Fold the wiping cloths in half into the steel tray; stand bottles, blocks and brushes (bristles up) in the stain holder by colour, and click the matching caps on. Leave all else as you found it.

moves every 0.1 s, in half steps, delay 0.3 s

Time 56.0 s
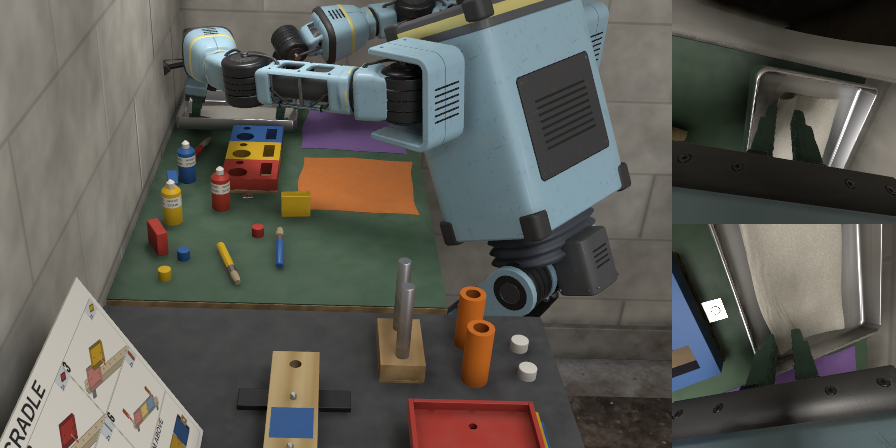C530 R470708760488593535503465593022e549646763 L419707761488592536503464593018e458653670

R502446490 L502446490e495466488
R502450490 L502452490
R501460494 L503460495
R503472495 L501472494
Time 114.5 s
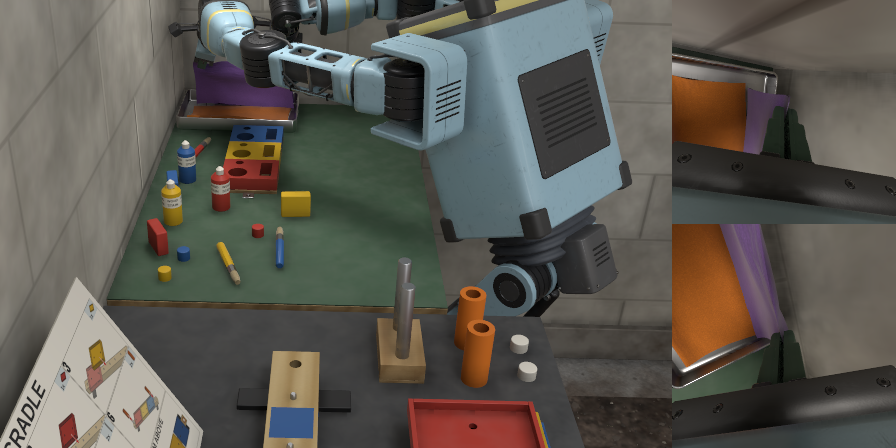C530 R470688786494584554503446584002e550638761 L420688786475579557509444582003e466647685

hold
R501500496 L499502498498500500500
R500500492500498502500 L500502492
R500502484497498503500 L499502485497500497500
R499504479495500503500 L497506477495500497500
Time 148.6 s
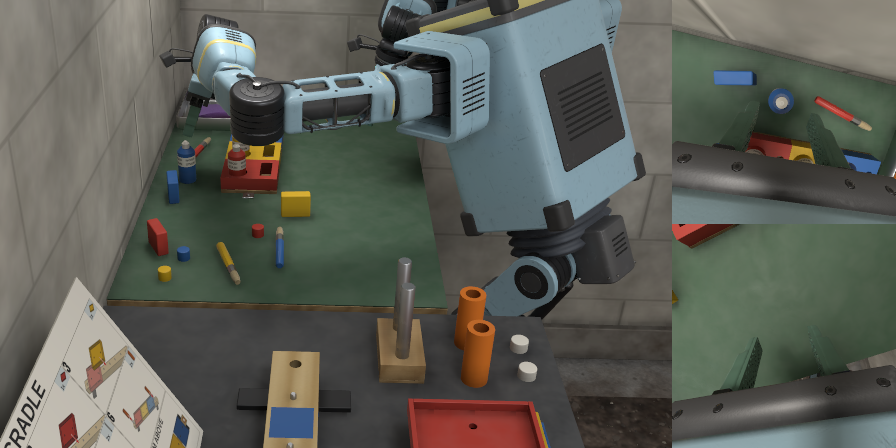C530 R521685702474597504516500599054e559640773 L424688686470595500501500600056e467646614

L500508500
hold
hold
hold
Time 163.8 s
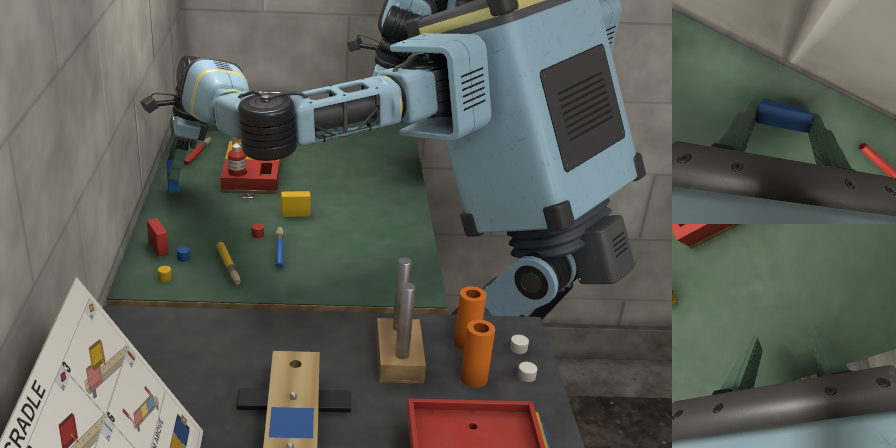C530 R521685702474597504516500599054e559640773 L418701666472596494480500598057e472648602

L510440511
L516450520
L527466535500502500500
L535480551500506500500
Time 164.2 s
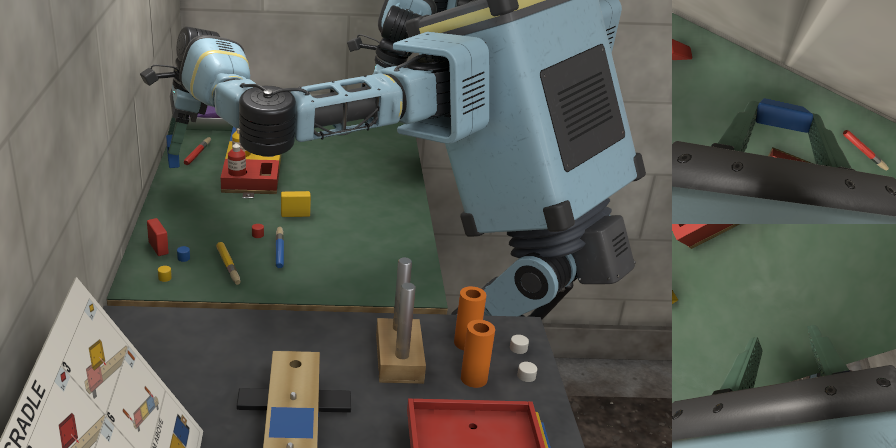C530 R521685702474597504516500599054e559640773 L419687667472596494480500598057e472645603

L545490564500508500500
L551496572500508500500e481496545
L552500574500508500500e483496547
L553500572500508500500e482500549
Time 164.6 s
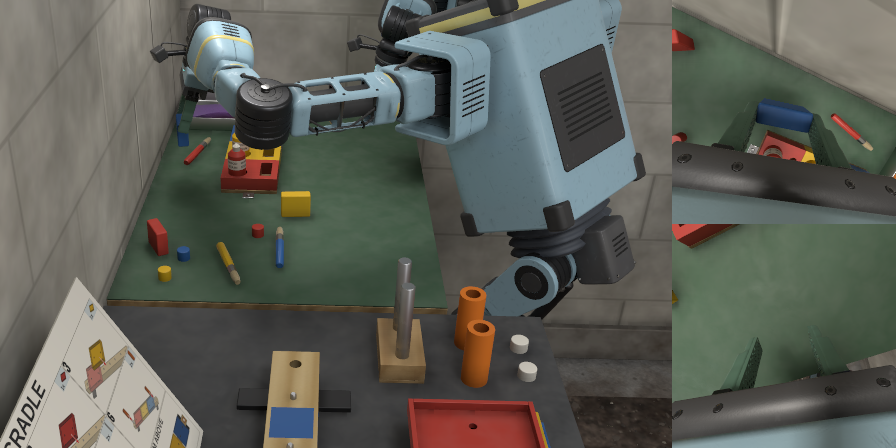C530 R521685702474597504516500599054e559640773 L425679674472596495482500598057e470644607

L551500572500506500500e483500554
L550500574500508500500
L550496575500508500500
L554502574500508498500
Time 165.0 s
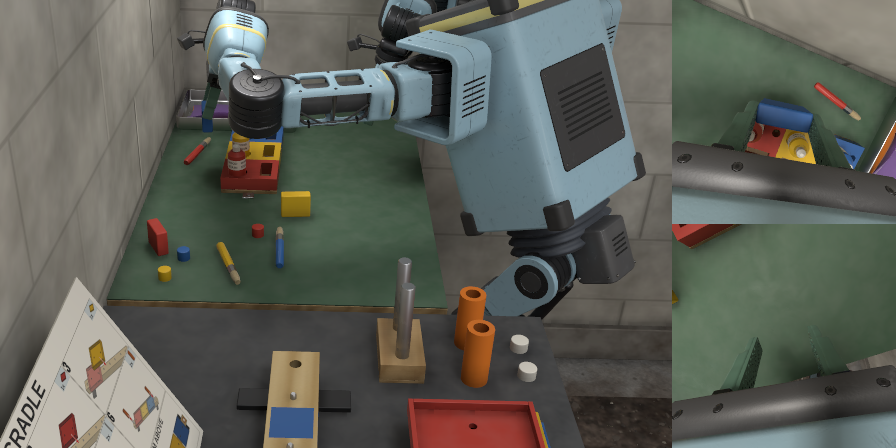C530 R521685702474597504516500599054e559640773 L436678690471596496488500599057e466643618

L554500574500508498500e493480566
L553500572500508500500e495472563
L550498574502508500500e499468566
L551502572500508498500e502478570
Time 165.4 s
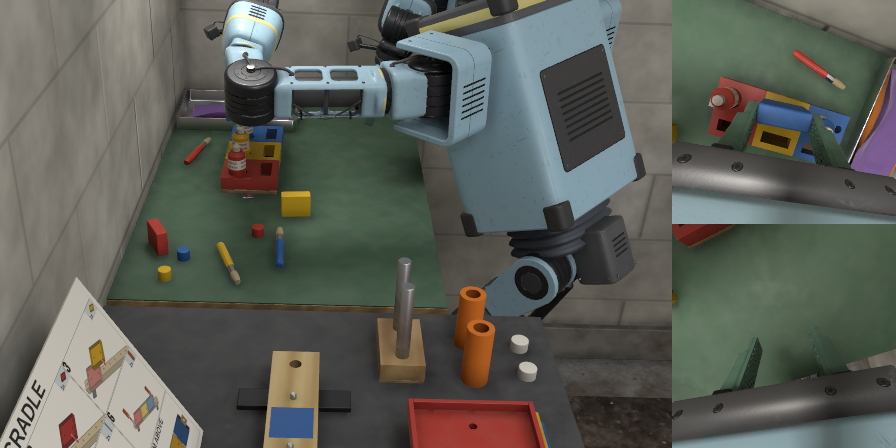C530 R521686702474597504516500599054e559640773 L447678706471596498493501600057e463644632

L546506564500506500500
L539520552500504500500
L527534533
L516546518502502500500
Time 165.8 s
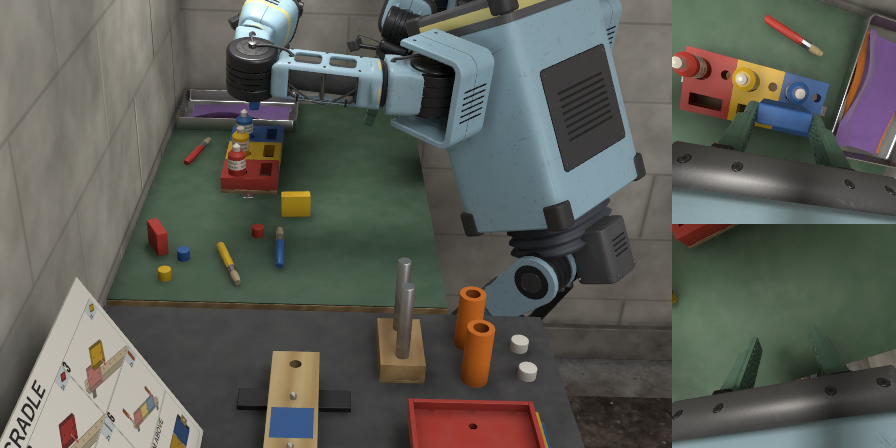C530 R522686702474597504516500599054e559640773 L459678722472596499499501600057e462638647

L509552506
L504550501
L500548500
L500544500
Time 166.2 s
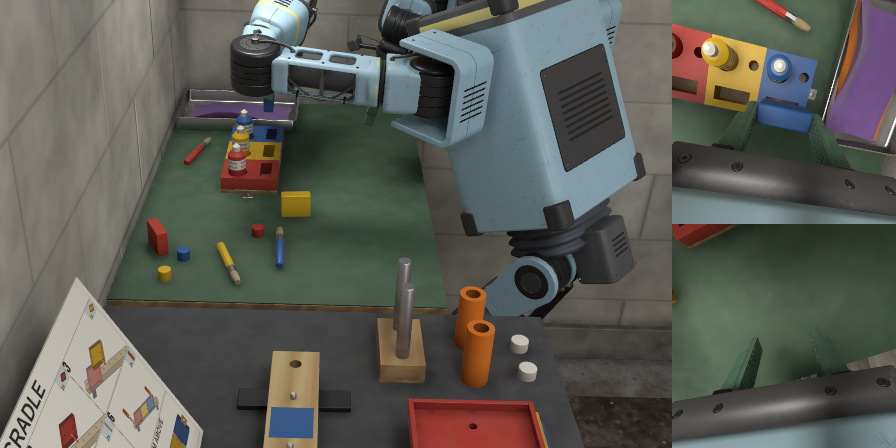C530 R522685702474597504516500599054e559640773 L465685730471596500501501600057e463641655

L500532500
L500518500
L500508500
hold
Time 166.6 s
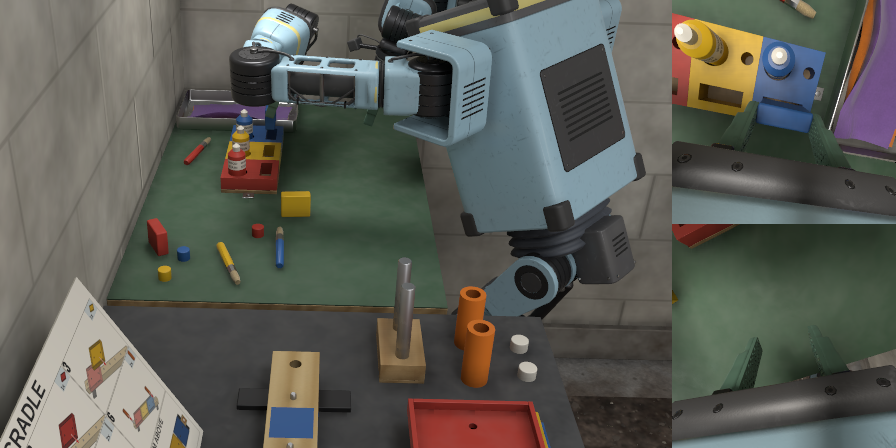C530 R522685702474597504516500599054e559640773 L466695730471596500501500600057e463646655

L500500500
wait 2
L500504500
L500508500
L500512500
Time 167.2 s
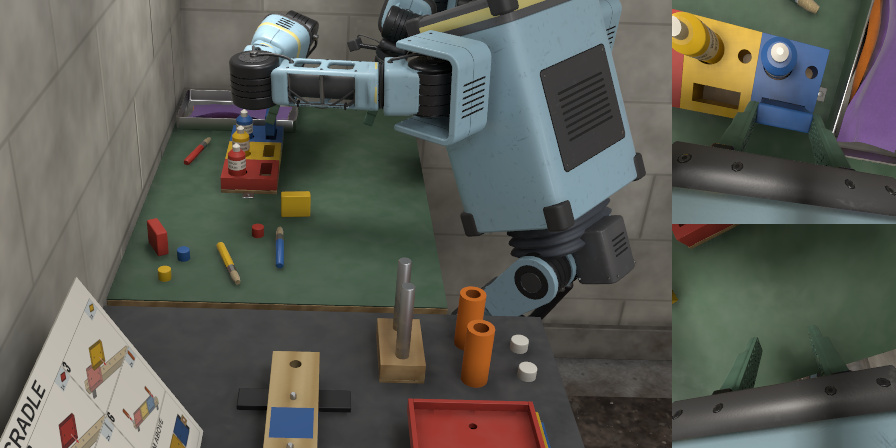C530 R521685702474597504516500599054e559640773 L466698730471596500501500600057e463647655

L500512500500498500500
L500512500
L500512500
L500500500
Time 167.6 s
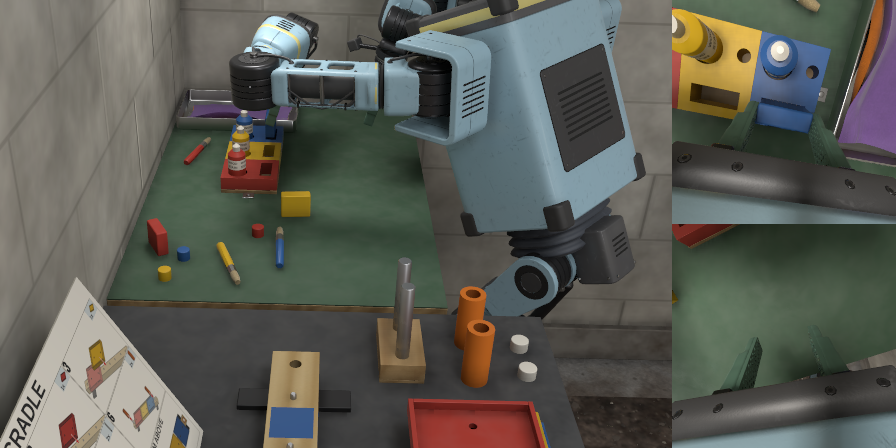C530 R521685702474597504516500599054e559640773 L466700730471596500501500600057e463648655

hold
hold
hold
hold
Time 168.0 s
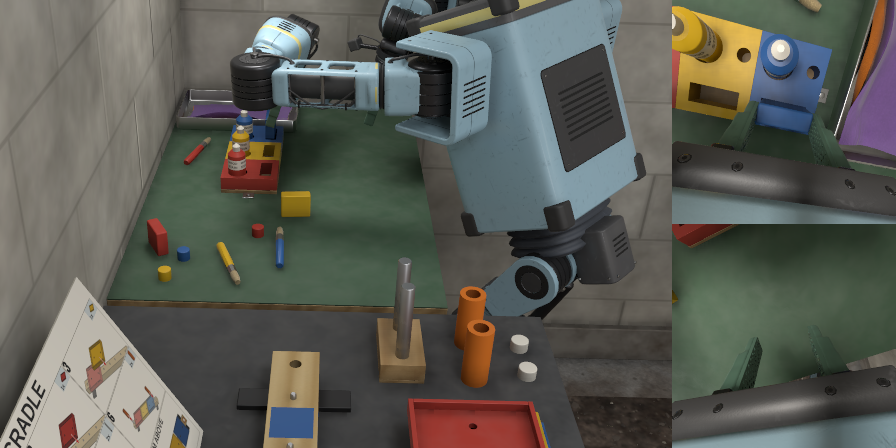C530 R522686702474597504516500599054e559640773 L466700730471596500500500600057e463648655

hold
L502500499
hold
L502502499
L502504499
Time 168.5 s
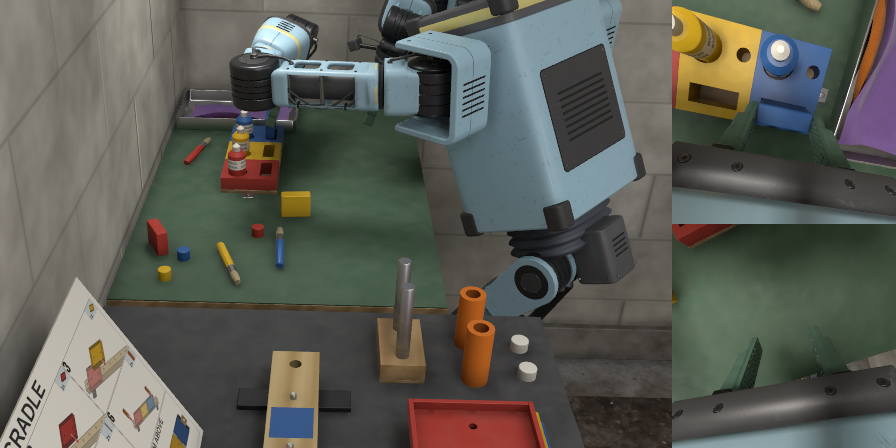C530 R521685702474597504516500599054e559640773 L466700730471596500501500600057e463648655

L502508500
L500510500
L500510500
L500508500
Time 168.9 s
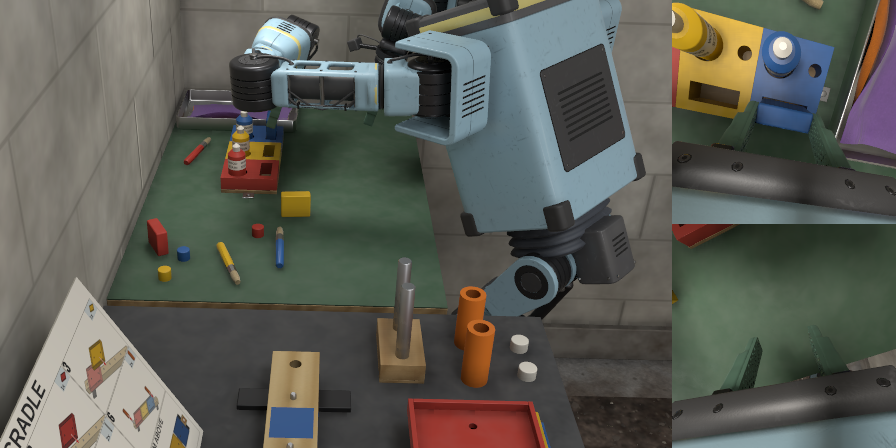C530 R521685702474597504516500599054e559640773 L466701730471596500501500600057e463648655

L500508500500502500500
L500510500
L500510500
L500510500
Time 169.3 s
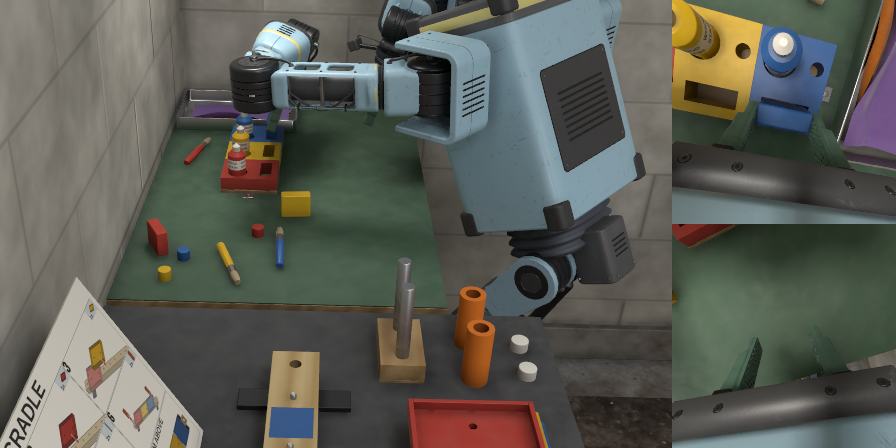C530 R521685702474597504516500599054e559640773 L466703730471596500501500600057e463649655

L500510500
L500510500
L500510500
L502510500
